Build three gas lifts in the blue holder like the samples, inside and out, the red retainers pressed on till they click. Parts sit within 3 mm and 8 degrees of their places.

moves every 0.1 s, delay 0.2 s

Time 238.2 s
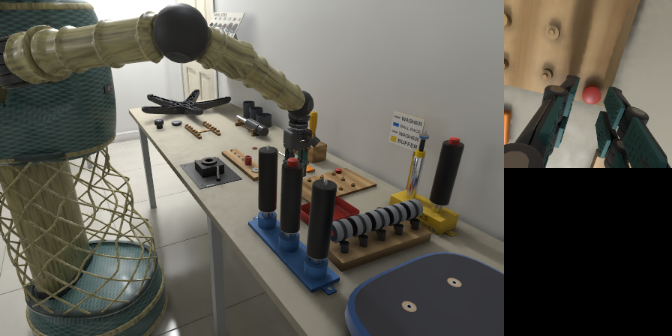C525 R538626520499600500410500457031e463512443

R498509499
R496517498
R497517498
R499511499
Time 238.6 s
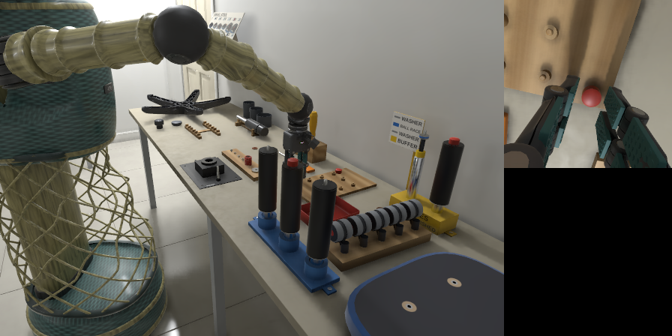C525 R537630519500600500410500457031e464514443

hold
R500501501
R500500501500500499469
hold
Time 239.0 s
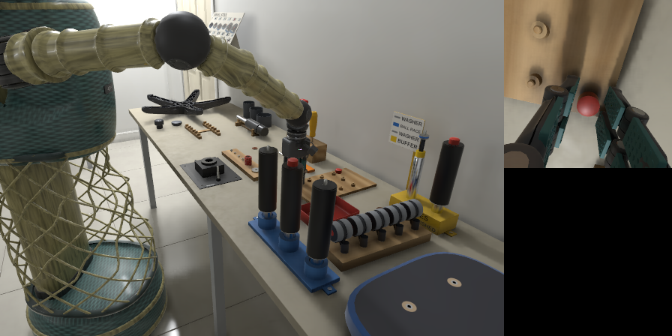C525 R537633519500600500410500457031e464516443

R500499500
hold
hold
hold
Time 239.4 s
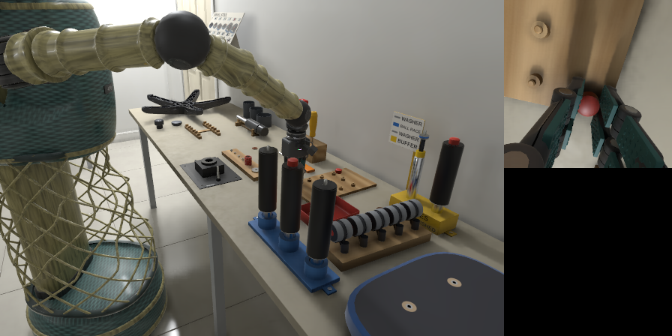C525 R537633519500600500410500457019e464516443

R499484499e497495494
R498468495e493483489
R493458486500497501500e488476481
R488456478500493501500
R486457471500491501500
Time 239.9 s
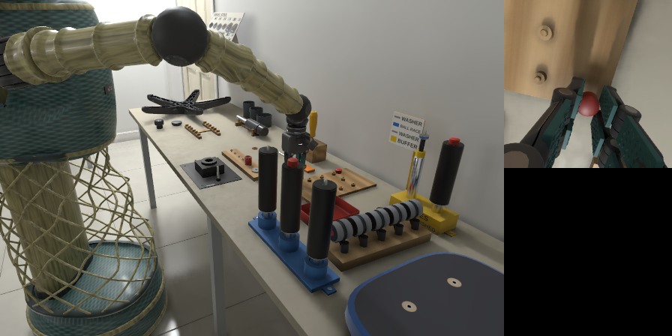C525 R536624517501600500410501456019e461509438

R485457468500490501500
R485459467500489501500
R484460466500489501500
R483461465500489501500
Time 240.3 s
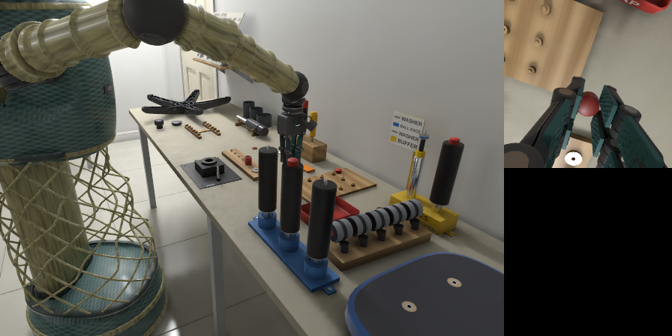C525 R530605505501600500417501444019e450498423

R483462464499489500500
R483463463499489500500
R482465462500489501500
R481467460500489501500e466496467
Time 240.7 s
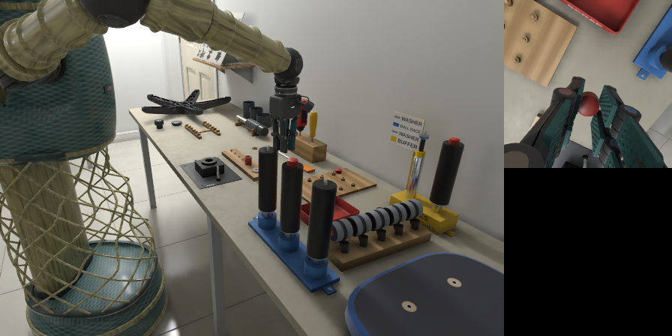C525 R522587489501600500428501431019e436491409

R481469459500489501500
R481471459500490501500
R481475461499491501500
R485485468499495501500
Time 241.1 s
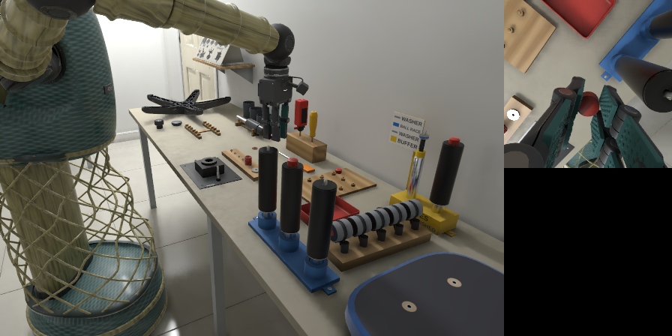C525 R514573471501600501440501420019e420489394

R489496477500498501500
R495502489
R499501497
R500499501499500500500
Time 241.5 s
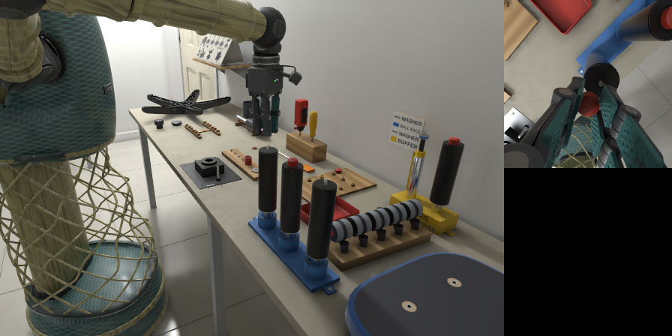C525 R508568458500600501446501416019e412490388

hold
R500501499
R505506494
R509511490
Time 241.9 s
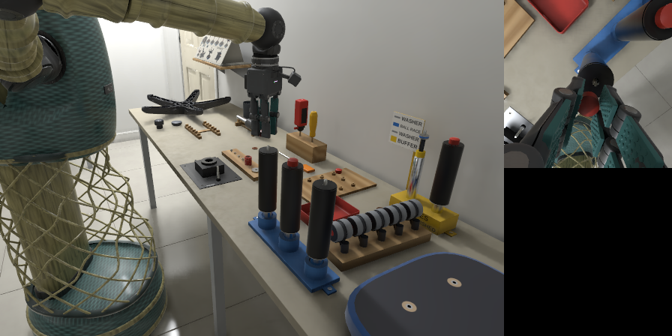C525 R508568458500600500446500416019e412490388

R507512493
R503510498
R500507501
R500506502
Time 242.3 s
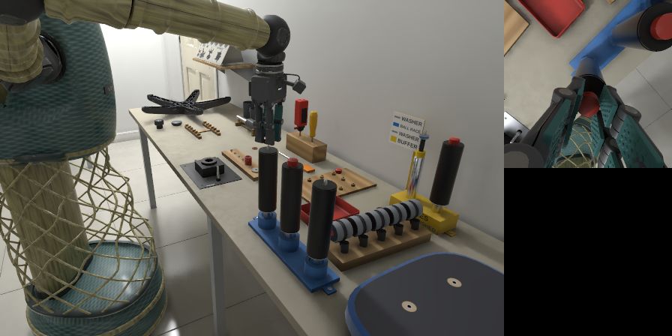C525 R511572455500600500446500416019e413492388

R500504501
hold
hold
hold
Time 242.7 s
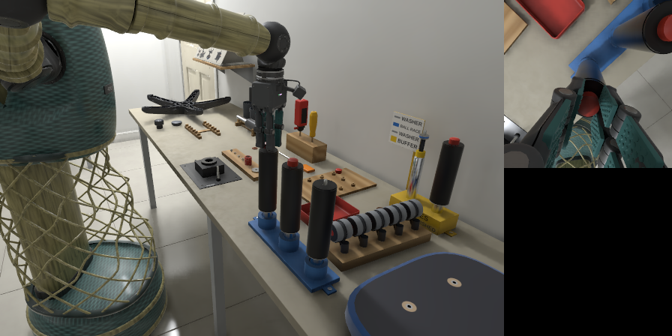C525 R511575455500600500446500416019e413492388

R500503501
R500508500
R500509500
R500511500
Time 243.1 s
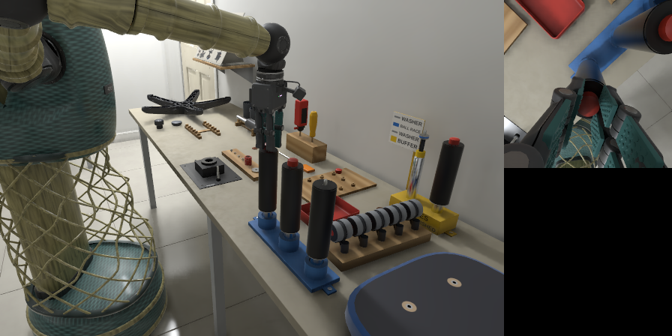C525 R511576455500600500446500416019e414493388

R500512500
R500512500
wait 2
R500505500
R500499500
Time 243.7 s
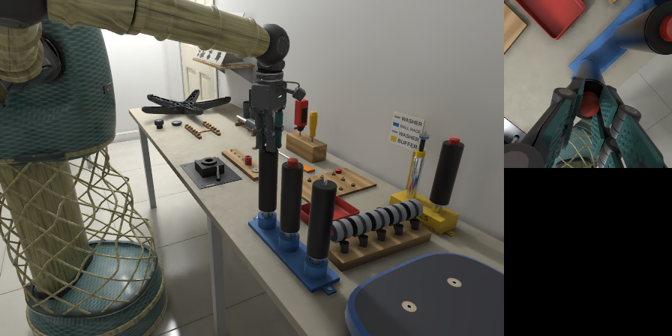C525 R511576455501600500446500416019e414493388

R500497500
hold
hold
R500497501500500500511
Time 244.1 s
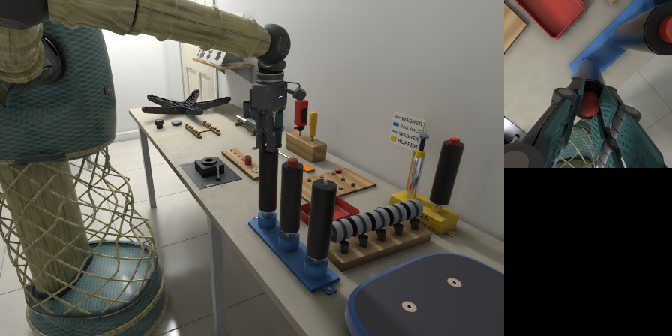C525 R511576455500600500446500416019e414493388

hold
hold
hold
hold
